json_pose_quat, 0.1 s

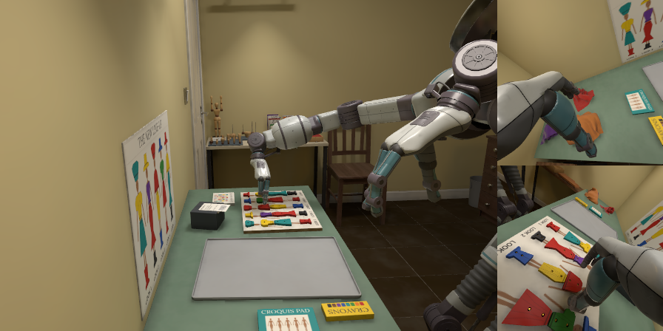R 707 -521 66, 0 3 -100, -1 100 3, 49, tips 23 10 152, 22 105 154, 9 55 89. L 499 416 403, 2 1 -100, -94 -35 -3, 119, tips 22 14 152, 30 -130 154, 6 -130 154. Base. Camera 783 1053 645, -1 -96 -26, -100 1 -2
{"right": {"position": [0.707, -0.521, 0.066], "rotation": [0.000, 0.006, -1.000, -0.014], "gripper": 0.049, "thumb": [0.023, 0.010, 0.152], "index": [0.022, 0.105, 0.154], "middle": [0.009, 0.055, 0.089]}, "left": {"position": [0.499, 0.416, 0.403], "rotation": [0.011, -0.821, 0.571, -0.007], "gripper": 0.119, "thumb": [0.022, 0.014, 0.152], "index": [0.030, -0.130, 0.154], "middle": [0.006, -0.130, 0.154]}, "base": [0.000, 0.000, 0.000]}

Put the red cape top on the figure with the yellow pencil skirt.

{"right": {"position": [0.690, -0.532, 0.113], "rotation": [0.003, -0.039, -0.999, -0.018], "gripper": 0.053, "thumb": [0.024, 0.009, 0.153], "index": [0.021, 0.108, 0.155], "middle": [0.009, 0.055, 0.092]}, "left": {"position": [0.498, 0.416, 0.403]}}
